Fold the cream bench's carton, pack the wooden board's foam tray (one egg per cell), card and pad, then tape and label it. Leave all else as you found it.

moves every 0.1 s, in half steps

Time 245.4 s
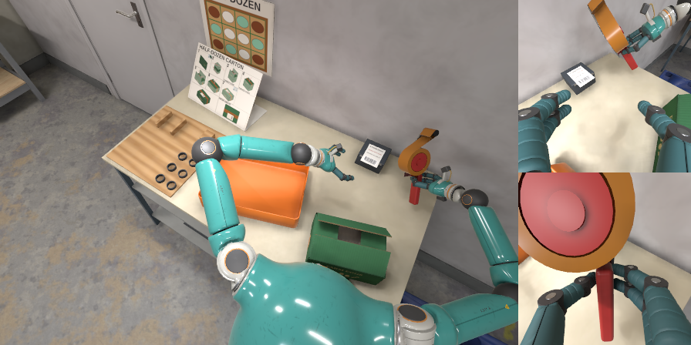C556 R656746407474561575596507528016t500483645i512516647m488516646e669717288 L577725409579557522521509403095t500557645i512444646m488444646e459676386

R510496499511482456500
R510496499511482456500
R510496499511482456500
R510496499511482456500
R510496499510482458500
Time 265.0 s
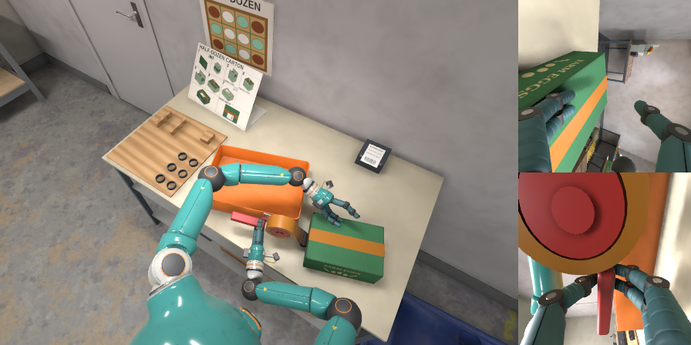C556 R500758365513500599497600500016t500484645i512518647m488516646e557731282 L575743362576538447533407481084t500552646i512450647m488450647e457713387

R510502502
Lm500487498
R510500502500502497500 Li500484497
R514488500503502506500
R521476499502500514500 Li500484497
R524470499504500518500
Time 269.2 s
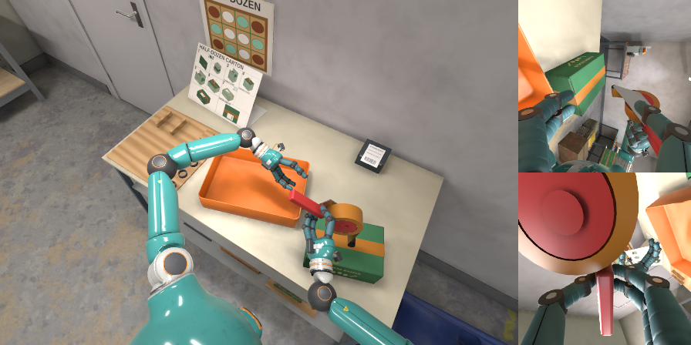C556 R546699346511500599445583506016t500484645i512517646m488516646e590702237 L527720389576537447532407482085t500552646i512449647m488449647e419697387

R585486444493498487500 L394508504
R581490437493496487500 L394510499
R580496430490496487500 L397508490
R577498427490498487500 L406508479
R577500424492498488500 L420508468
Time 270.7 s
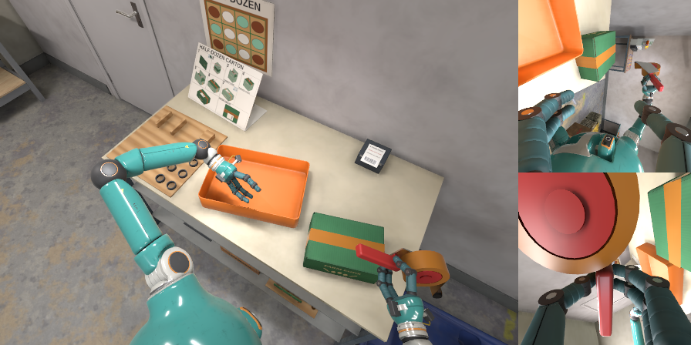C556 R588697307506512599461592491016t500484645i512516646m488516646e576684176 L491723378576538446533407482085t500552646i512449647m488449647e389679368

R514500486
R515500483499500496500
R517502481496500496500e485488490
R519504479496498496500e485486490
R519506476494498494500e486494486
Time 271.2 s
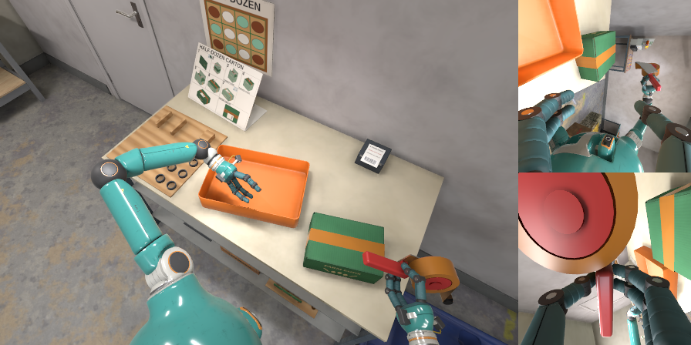C556 R592697302505513599463592490016t500484645i512517646m488516646e573681173 L491723378576538446533407482085t500552646i512449647m488449647e389679368

R522506474e486506480
R520508475497500494500
R519508479497498494500
R522514471496498493500
R531530451493498490500
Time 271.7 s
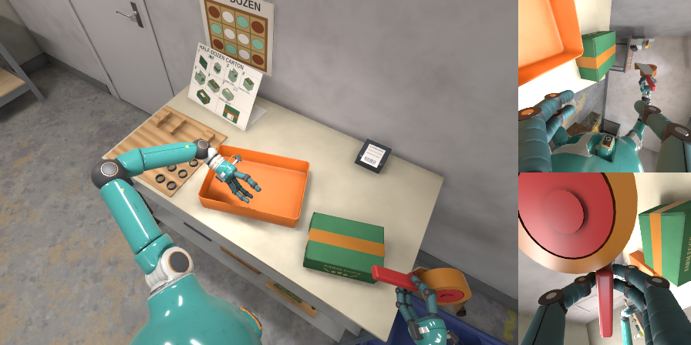C556 R598701294504516599467593486016t500484645i512517646m488516646e570685167 L491723378576538446533407482085t500552646i512449647m488449647e389679368

R537548434493498490500
R530562430493496490500e471524467
R523572434493496487500e474512472
R519578435493496487500e475512474
R519578435492496488500e479508481
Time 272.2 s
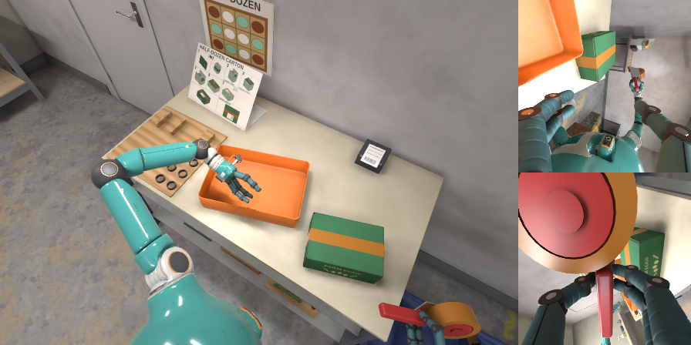C556 R606721275503523597476595479016t500483645i512516646m488516646e563692158 L491723378576538446533407482085t500552646i512449647m488449647e389679368

R517580434492496488500e483496488
R517580434492496488500e489496491
R517580437493496487500e496492498 Le496504501
R516572441495496489500e503486506
R511564451495498491500e507488510
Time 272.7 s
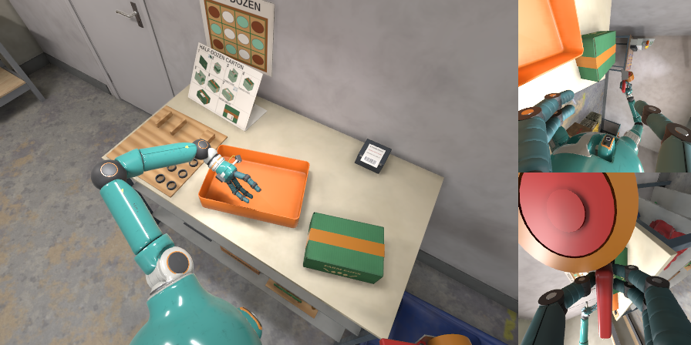C556 R610743257502529596485595471016t500483645i512516646m488516646e561690157 L491723378576538446533407482085t500552646i512449647m488449647e388680368

R508540468496498493500
R505518485
hold
hold
hold
hold
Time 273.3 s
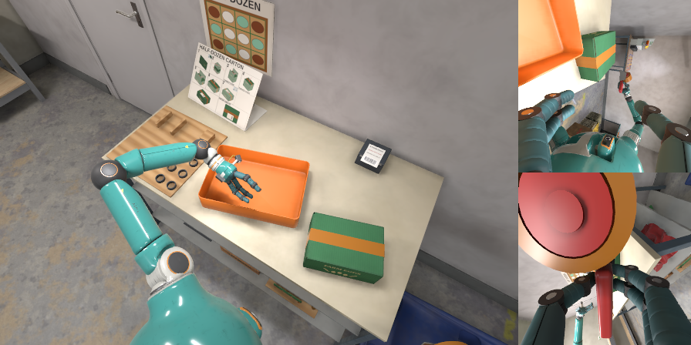C556 R611747254502531595487594470016t500483645i512516646m488516646e562689158 L491723378576538446533407482085t500552646i512449647m488449647e388680368

hold
R499496499
hold
hold
hold
B501499502
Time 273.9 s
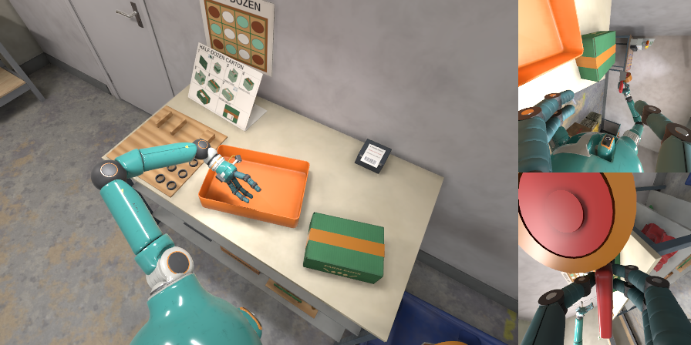C556 R611747254502531595487594470016t500483645i512516646m488516646e562689158 L491723378576538446533407482085t500552646i512449647m488449647e388680368

B506495509
Rm500479491 B512490520
L504500502500500500500 B518485532
B524480542
B530476551
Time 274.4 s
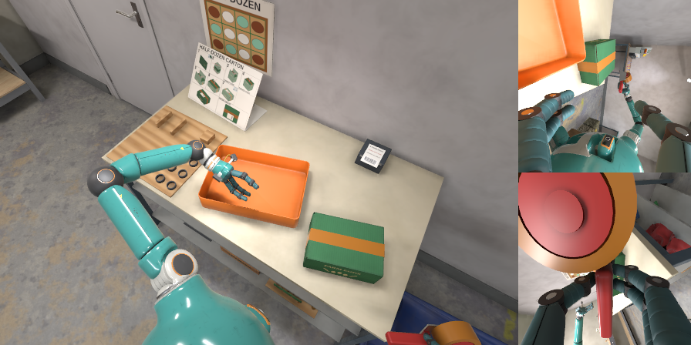C556 R620746268494531595490594469016t500483645i512516646m488516646e580689168 L488723381580537454534407485085t500552646i512449647m488449647e388680361

B535473559
R501500501 L503502500 B538470564
B540468568
B542468571
B543468572
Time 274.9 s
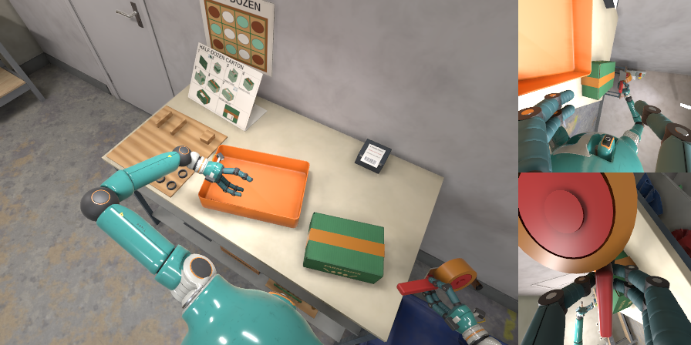C556 R637746311470531590498594467016t500483645i512516646m488516646e623689203 L482723387589537475537407494085t500552646i512449647m488449647e389680343

B542468571
B540469568
B537472563
B533474556
B528478548
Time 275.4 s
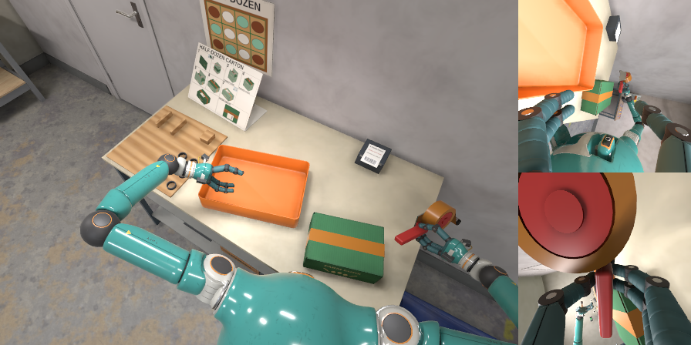C556 R644747357448531580506594468016t500483645i512516646m488516646e656689249 L475723392593537498538407503085t500552646i512449647m488449647e395680326

B522482539
B516486529
B510491518
B504497507
hold
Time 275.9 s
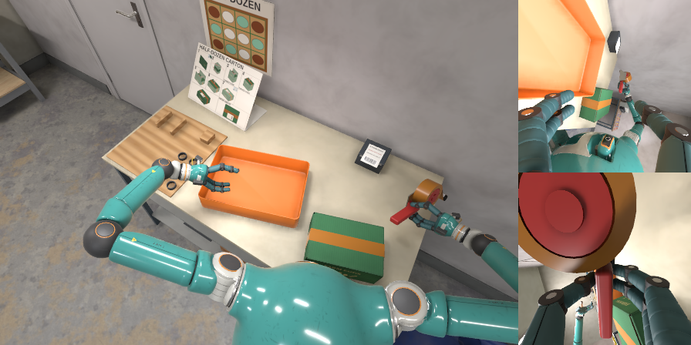C556 R643747375441531574509594468016t500483645i512516646m488516646e666689268 L471723393592538507537407507085t500552646i512449647m488449647e399680320

hold
hold
hold
hold
hold
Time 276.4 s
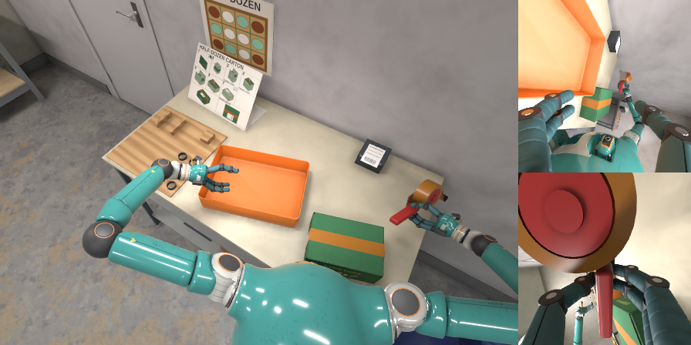C556 R642747374441531575509594468016t500483645i512516646m488516646e666689268 L471723393592537507537407507085t500552646i512449647m488449647e398680320

hold
R502502526500502500500
R507506557500504500500
R508510584500504500500
R510512598499506501500
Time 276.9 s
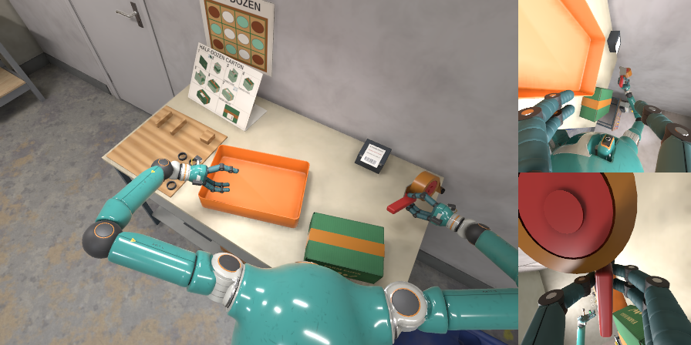C556 R644748388443531576507594467016t500483645i512516646m488516646e667689279 L471723393592537507537407507085t500552646i512449647m488449647e398680320

R510516601500506503500
R509522596500506503500
R507538571
R506552541499502499500
R510548513493494493500
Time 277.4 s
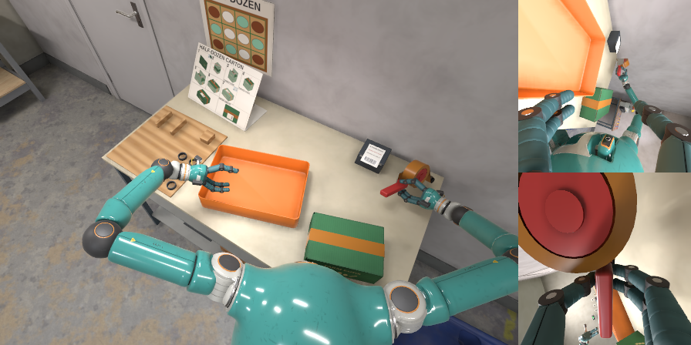C556 R646759407444532576505593464016t500483645i512516646m488516646e666694304 L471723393592538507537407507085t500552646i512449647m488449647e398680320

R510530496486484486500
R510516488481478480500
R510510485478476480500e492490518
R512508486478476480500e494498520
R513510485479476478500e492498524
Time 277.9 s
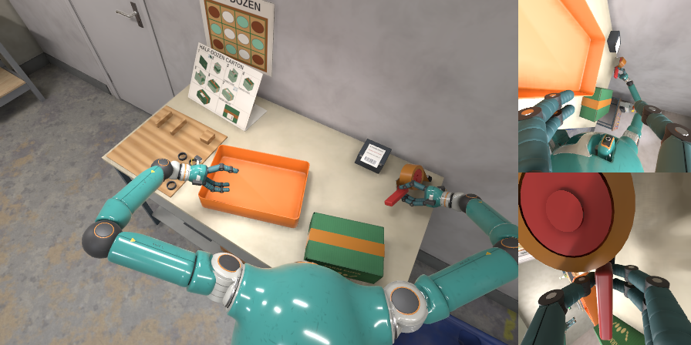C556 R649763403437555555529582451016t500483645i512516646m488516646e664693311 L471723393592537507537407507085t500552646i512449647m488449647e398680320

R512508486482478478500e491496528
R509506489482478476500e491496525
R507506487484478474500
R509504489484478474500
R509506489484478474500
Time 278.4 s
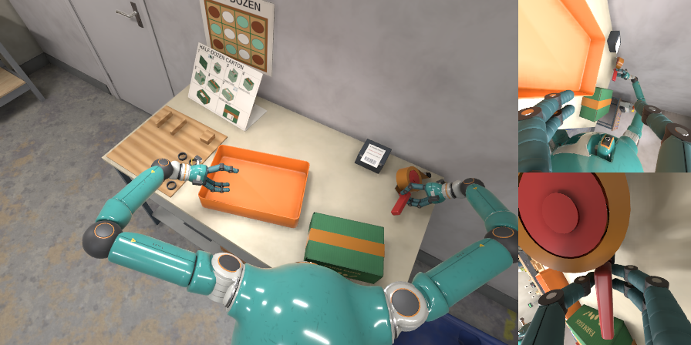C556 R651766399443576530556563447016t500483646i512515646m488516646e660691318 L471723393592537507537407507085t500552646i512449647m488449647e398680320

R507508490485480473500e485496525 Le499500499
R507510487488480473500e492496518
R507512487488482473500e492496518
R504512490488482470500t500527487m500480492
R504512490488482470500
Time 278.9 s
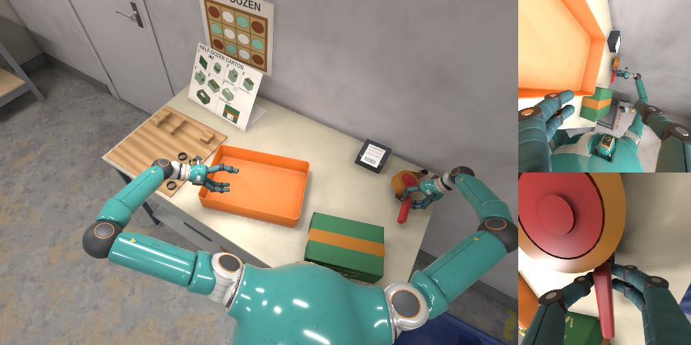C556 R653770396462592509579537452016t500482646i512515645m488515646e657689324 L471723393592537507537407507085t500552646i512449647m488449647e398680320

R504512490489484469500e490488512
R503514489491486467500e494494511
R502512493492488469500e493492510
R500510494492490472500e491494514
R500506497494492473500e488490514
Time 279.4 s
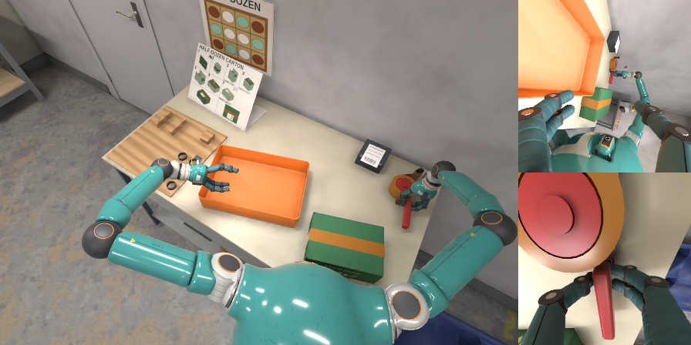C556 R654774394490599497591508459016t500482646i512514645m488515646e654687327 L471723393592537507537407507085t500552646i512449647m488449647e398680319

R500514494494494476500t500522490i500481491m500485494
R499506499498496486500t500507497i500493497m500495498
Rt500498501i500500499m500500499
Rt500497501i500501500m500501500
Rt500496501i500502500m500502500
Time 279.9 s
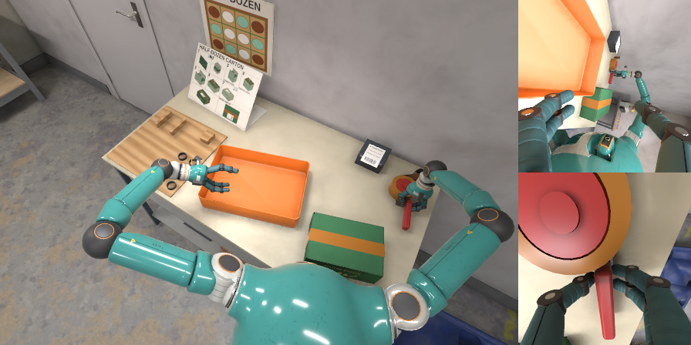C556 R655775393499600495592499461020t500480646i512517646m488518646e652685329 L471723393592537507537407507085t500552646i512449647m488449647e398680320

R500504497t500495500i500503500m500503500
Rt500487499i500512500m500512500
Rt500489499i500512500
Rt500493499m500509500
Ri500505501m500505501
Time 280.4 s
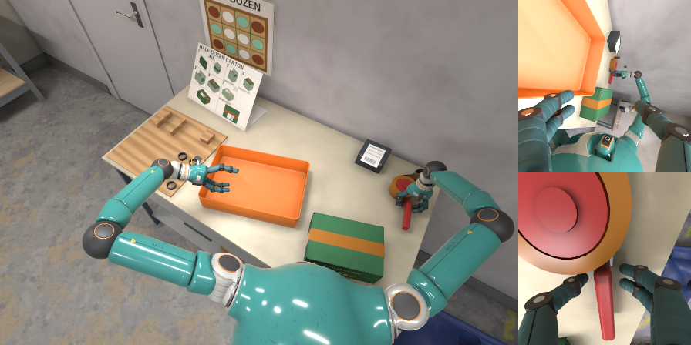C556 R654775393499600495592499461044t500468646i512529646m488529646e652686329 L471723393592537507537407507085t500552646i512449647m488449647e398680320

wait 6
R500500497
hold
hold
hold
R500470500 L502506526496496510500t500495500i500508500m500509500
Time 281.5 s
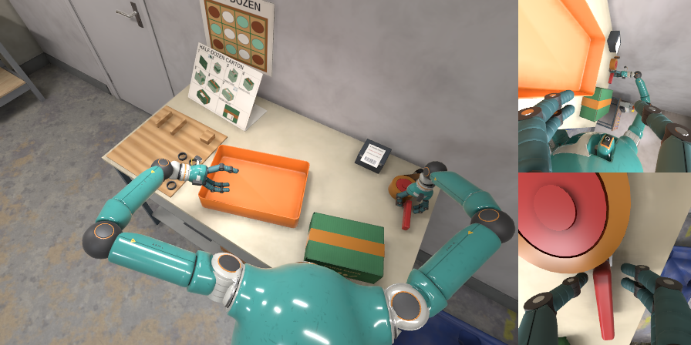C556 R655775393498600495592499461046t500468645i512531647m488531647e652686329 L471723393592537507537407507085t500552646i512449647m488449647e398680320

R500440503 L504514554490492518500t500491500i500511500m500512500
R498422507 L508520575484486526500i500511500m500512500
R498420510501502504500t500504500i500495500m500495500 L509524591482478534500t500493500i500512500m500512500
R498442510514514526500t500505500i500494500 L510522595484470535500t500494500i500512500m500512500
R498472510526524547500t500505500i500494500m500494500 L512522596485462534500t500494500i500512500m500512500
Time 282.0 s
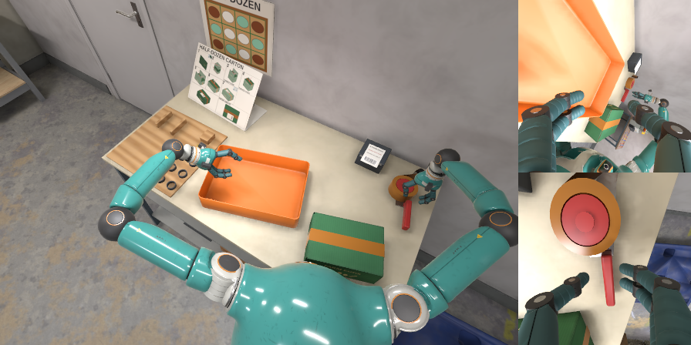C556 R653757395490599500590509458040t500470645i512528647m488528647e654680323 L472729413578561513557422527058t500541646i512465647m488466647e401690336

R501486507533530557500t500505500i500495500m500495500 L513524595489456532500t500489500i500512500m500512500
R498486510535534560500t500502499i500498499m500498499 L512524596492452530500t500488500i500507500m500505500e534514565
R495486513535536560500t500507498i500494498m500494498 L510526595497448525500t500488500i500506500m500505500
R493488515535540557500t500502499i500498499m500498499 L510526595501446521500t500498499i500503499
R490490515533544555500t500506499i500495499m500494499 L512530594504446518500t500495498i500508498m500508498
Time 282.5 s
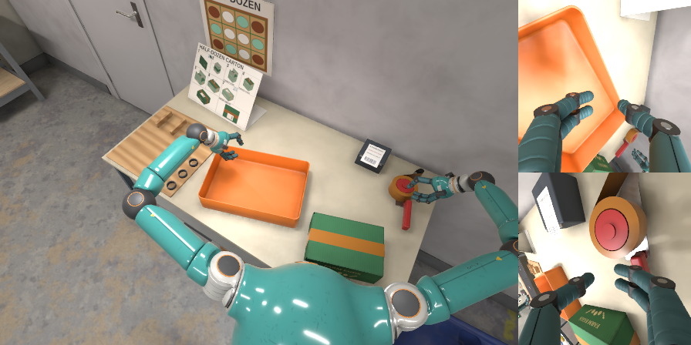C556 R652753399447575541553566447027t500477644i512521646m488522646e664688306 L475737441548580537555440558033t500527645i512477647m488477647e410695354

R487484515531546553500t500510497i500492498m500492498 L512526594508446514500t500498500i500501500m500501500
R478476512529552547500t500500501i500500501m500500501 L510528592514444509500t500492499i500504499m500504499
R467466506524558540500t500495502i500505501m500505501 L510530592517444506500t500499501i500499501m500499501
R454452489519554523500i500506502m500506502 L511530589521448502500t500498500i500502500m500502500
R445442475514550506500i500504501 L509530585524452499500t500500501i500498501m500498501
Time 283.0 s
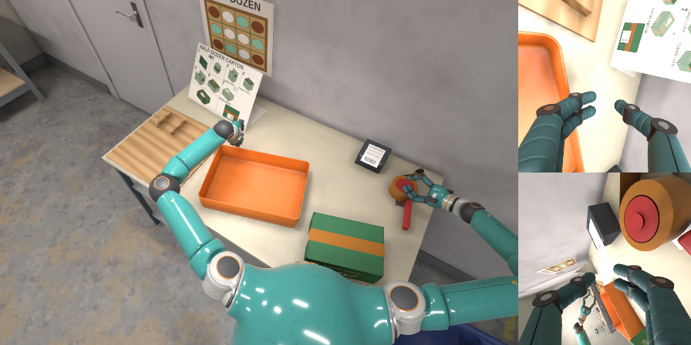C556 R646744401456539581498589455027t500478645i512521646m488521646e667689287 L477744467516576563525435572025t500523645i512480646m488480646e425700369

R453452473507536499500 L505524564520466498500
R469474477502520496500 L503516538514480498500e528510518
R482482484500514494500 L501512527511484497500
R485484484500512494500 L504508524511486497500
R482486484502512496500 L501510524510488499500
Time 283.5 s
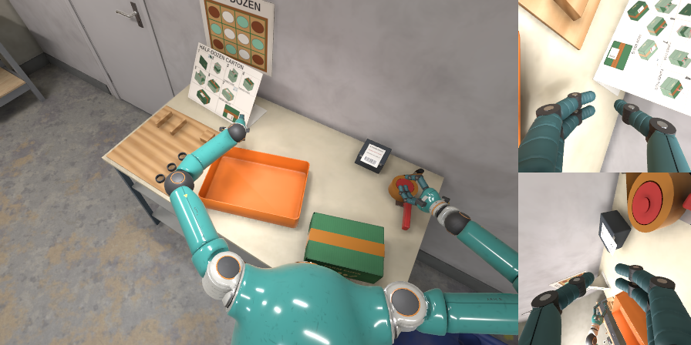C556 R638736395477538589492591459029t500476645i512523647m488523647e666687275 L478748480502566575508425565026t500522646i512479647m488479647e433704375

R481486485502512496500 L501510524509488497500
R483486485502512496500e500510483 L502510526509488497500
R482482478494516500500e499510482 L504510527511486497500
R475472465484522507500e496498479 L506512533513484496500
R470472457474524511500 L505514537516482496500
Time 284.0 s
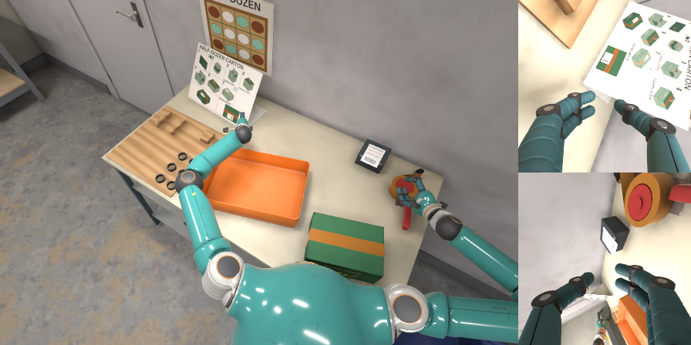C556 R632731389490543590485589456029t500476645i512523647m488523647e666689269 L479751488494558581498419558026t500522646i512479647m488479647e441709379

R476478457467520512500 L502512528513486496500
R483484464463512516500 L501506513
R485486470460506519500 L501498504503500500500
R487486471456504520500
R488488473448498524500
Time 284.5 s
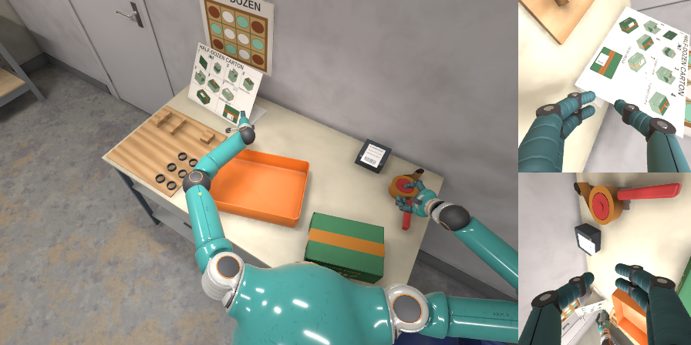C556 R627726378490571570467564431029t500476645i512523647m488523647e666687270 L479752492490553584493415553026t500522646i512479647m488479647e445712380

R488488473441492528500
R489490471437490535500
R489490474437490544500
R489492474439490547500
R489494477444490545500
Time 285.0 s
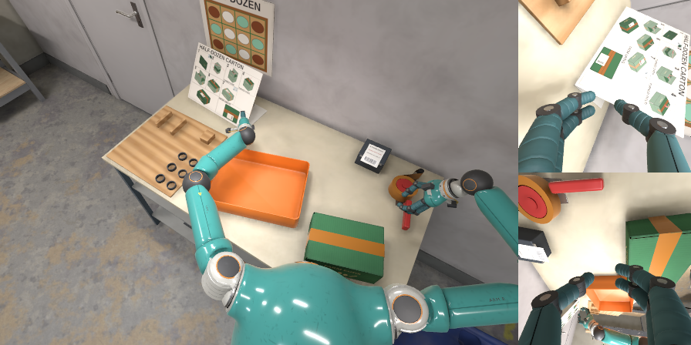C556 R623723369456587521463504407029t500476645i512523647m488523647e666682285 L479752492490553584493415553026t500522646i512479647m488479647e445712380

R495496486462494530500
hold
R499498499499500501500
hold
R500500500500500500500 B500500499
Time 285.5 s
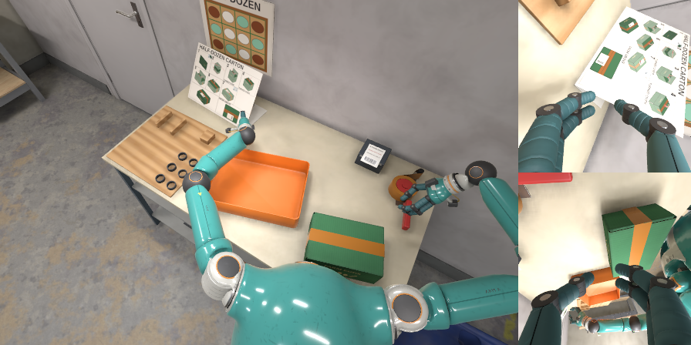C556 R622722367444583506467484407029t500476645i512523647m488523647e665682291 L479752491490553584493415553026t500522646i512479647m488479647e445712380

B497501492
B490501477
B483502460
B478504447
B474505438
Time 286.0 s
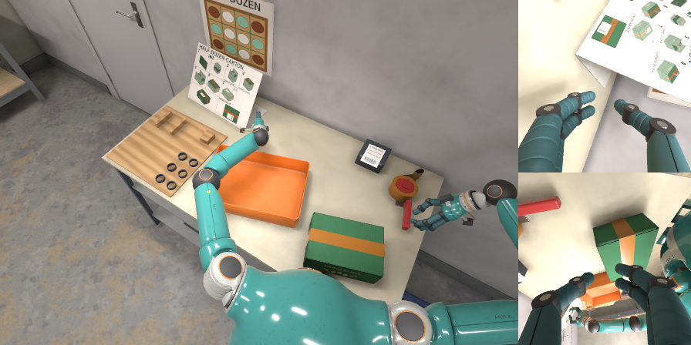C556 R629722350445582512457484411029t500476645i512523647m488523647e664682269 L501752489499553585499415553026t500522646i512479647m488479647e455712382

B473505434
R497500500 B474504436
B477504443
B481503455
B488502470
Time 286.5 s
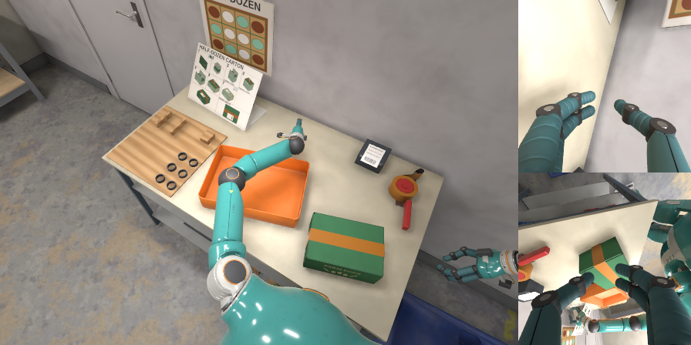C556 R638722315448582524439484422029t500476645i512523647m488523647e654682226 L542751478517553583510415552026t500522646i512479647m488479647e476712383

B495500486
B496499490
B491498479
B484496461
B478495447
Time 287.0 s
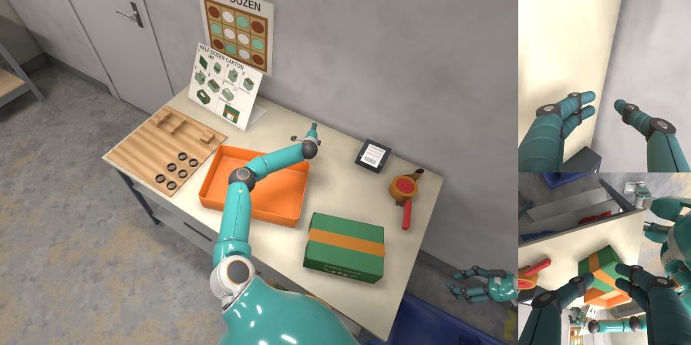C556 R641723298451583528432484429029t500476645i512523647m488523647e649682210 L562753470525553581516415551026t500522646i512479647m488479647e485712382

B474495438
B472495434
B473495435
B476495442
B481496454
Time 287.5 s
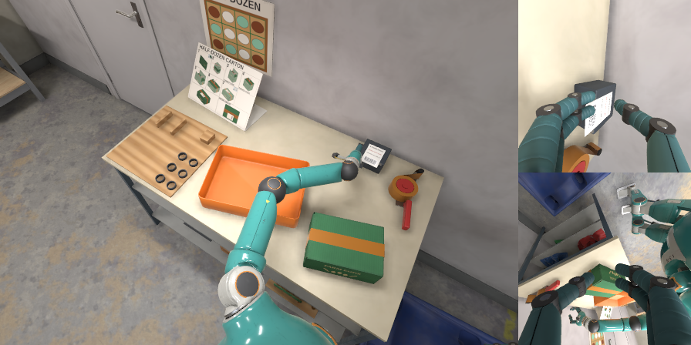C556 R641722253459582539417484447029t500476645i512523647m488523647e629682166 L605751439544553573527415546026t500522646i512479647m488479647e510712373

B487497468
B494499485
hold
hold
hold
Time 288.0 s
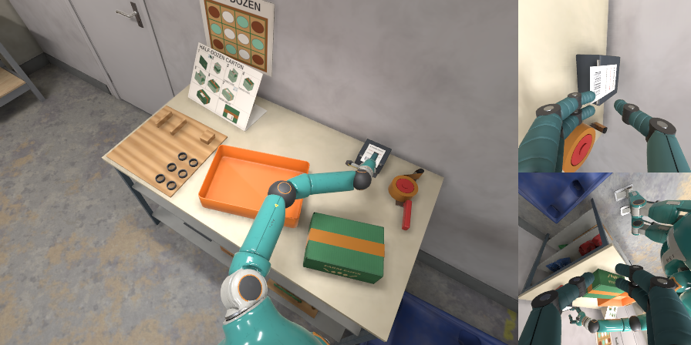C556 R640722243462583541414484452029t500476645i512523647m488523647e622682157 L615752431548553570530415544026t500522646i512479647m488479647e516712369

hold
hold
hold
hold
L501520510
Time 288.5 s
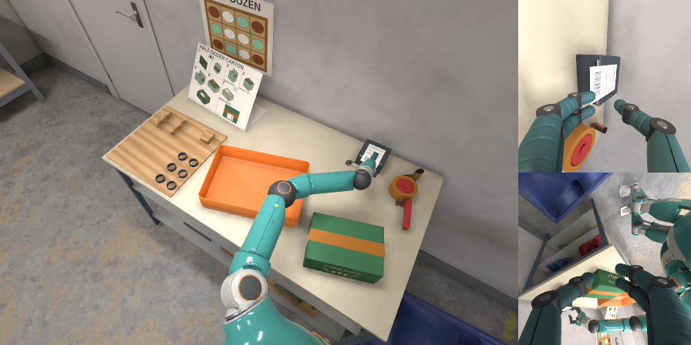C556 R640722243462583541414484452029t500476645i512523647m488523647e622682157 L615752431548553570530415544026t500522646i512479647m488479647e516712369

L502538517
L505544520500498500500
L507540521t500497500i500503500m500503500
L507532521t500496499i500504499m500504499
L507522519t500498500i500503500m500503500
